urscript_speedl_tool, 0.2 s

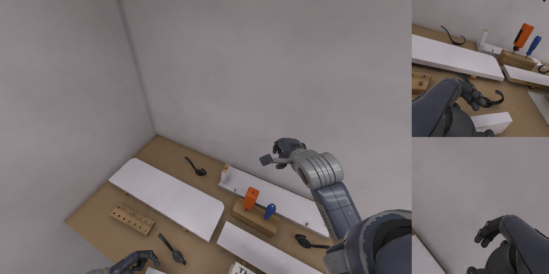R 253 490 377, 4 97 26, 15 -26 95, 40, tips 15 20 125, 24 74 125, 7 74 125, -10 40 66, -22 39 60. L -192 777 94, 79 57 -23, -27 -1 -96, 40, tips 15 -20 125, 24 -74 125, 6 -74 125, -10 -41 66, -21 -39 60. Base. Camera 1706, 0 71 70, 100 0 0

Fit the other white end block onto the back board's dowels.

speedl(in_tool([0.000, 0.000, 0.000, 0.00, 0.00, 0.00]), a=5) # right
rq_move(150) # right
set_thumb([0.000, 0.000, 0.000]) # right
set_index([0.000, 0.000, 0.000]) # right
set_middle([0.000, 0.000, 0.000]) # right
set_ring([0.000, 0.000, 0.000]) # right
set_little([0.000, 0.000, 0.000]) # right
speedl(in_tool([-0.076, 0.001, 0.043, 0.00, 0.00, 0.00]), a=5) # left
rq_move(149) # left
set_thumb([0.000, 0.000, 0.000]) # left
set_index([0.000, 0.000, 0.000]) # left
set_middle([0.000, 0.000, 0.000]) # left
set_ring([0.000, 0.000, 0.000]) # left
set_little([0.000, 0.000, 0.000]) # left
set_base([0.000, 0.000, 0.00])
